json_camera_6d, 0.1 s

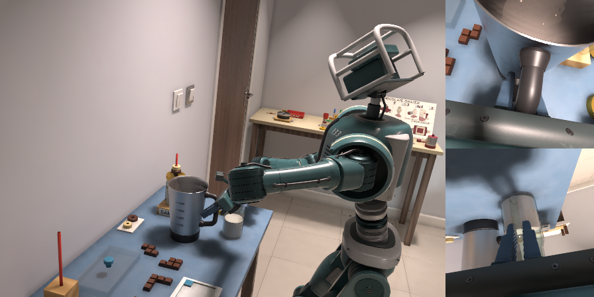R 63 228 1421, -40 79 -46, 89 23 -39, 11. L -56 217 1310, -75 52 41, 31 -28 91, 17. Base. Camera 745, 10 -94 -33
{"right": {"position": [0.063, 0.228, 1.421], "rotation": [0.205, 0.563, 0.801, 0.892, 0.230, -0.390], "gripper": 0.011}, "left": {"position": [-0.056, 0.217, 1.310], "rotation": [-0.592, -0.804, -0.051, 0.305, -0.282, 0.909], "gripper": 0.017}, "base": [0.000, 0.000, 0.000]}

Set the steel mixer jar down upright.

{"right": {"position": [0.063, 0.228, 1.421], "rotation": [0.204, 0.565, 0.799, 0.892, 0.230, -0.390], "gripper": 0.000}, "left": {"position": [-0.054, 0.215, 1.310], "rotation": [-0.591, -0.805, -0.051, 0.306, -0.282, 0.909], "gripper": 0.000}, "base": [0.000, 0.000, 0.000]}
